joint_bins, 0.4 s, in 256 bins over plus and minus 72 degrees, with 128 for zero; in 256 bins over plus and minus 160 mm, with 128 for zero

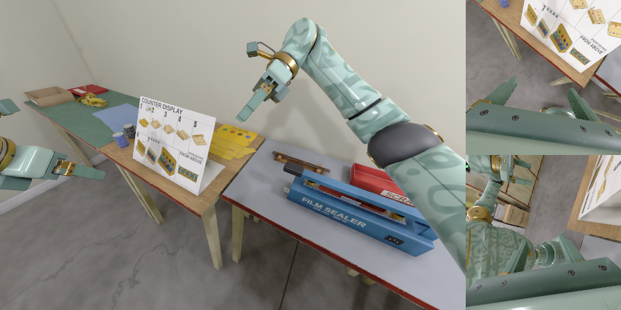R joints 93 20 -51 67 -107 129 -64, 504 -47 1199, -37 67 -65, 87 0 -50, 60. L joints 44 75 -10 136 -139 115 2, 421 338 1108, 52 -7 -85, -13 -99 0, 99. Torso joints 317. Base. Camera 160 -5 1364, 77 -4 -64, -5 -100 0

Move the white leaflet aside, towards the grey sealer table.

128 128 128 128 128 128 128 139 129 128 127 128 128 129 128 229 128 167 219 115
